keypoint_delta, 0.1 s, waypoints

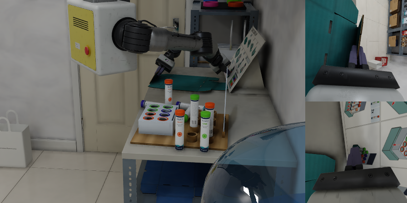R 398 616 2205, 60 65 46, 73 -68 2, 0. L 24 634 2213, -56 66 -51, -83 -48 28, 3. Base. Camera 1528, 0 34 94, 100 0 0

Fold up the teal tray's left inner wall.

R514506496499499502506492502 L499508497500497497492493499 B500500500
